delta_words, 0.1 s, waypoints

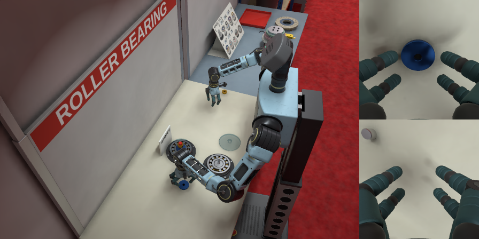R 143 1429 1516, 0 100 -1, 36 -1 -93, 44, tips 19 -30 131, 19 30 131, -19 30 131, -19 -30 131. L -55 1464 935, 0 100 0, 97 0 25, 50, tips 18 33 117, 19 -33 117, -19 -33 117, -19 33 117. Base. Camera 1499, -4 72 69, 100 5 0

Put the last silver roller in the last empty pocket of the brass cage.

R right 8 down 11 away 73 tipaway 0 open 1t500499500i500500500m500500500r500501499 L near 1 tipaway 0 open 1t500500500i500499500m500499500r500501501 B499500500
